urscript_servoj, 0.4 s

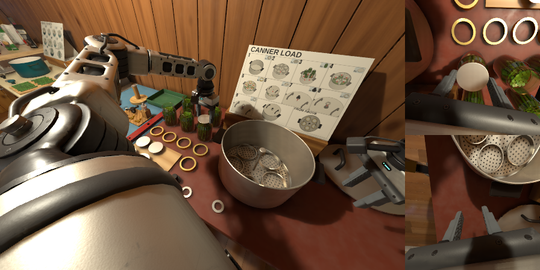R joints 105 25 -108 94 -77 78 -61, 454 -80 197, 0 0 -100, 80 60 0, 40. L joints 105 70 -120 89 95 -74 24, 438 436 136, 0 0 -100, -13 99 0, 66. Torso joints 424. Base. Head 49 45. Camera 94 61 520, 47 53 -70, 75 -66 0
servoj([1.8324, 0.4283, -1.8892, 1.6403, -1.3457, 1.3568, -1.0703]) # right
rq_move(162) # right
servoj([1.8380, 1.2289, -2.0938, 1.5590, 1.6613, -1.2990, 0.4218]) # left
rq_move(102) # left
set_torso([0.424])
set_base([0.000, 0.000, 0.0000])
set_head([0.8509, 0.7797])

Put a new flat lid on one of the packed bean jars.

servoj([1.8322, 0.4276, -1.8891, 1.6393, -1.3455, 1.3570, -1.0707]) # right
servoj([1.8291, 1.2269, -2.0943, 1.5549, 1.6614, -1.2895, 0.4202]) # left
rq_move(54) # left
set_base([0.000, 0.000, 0.0003])
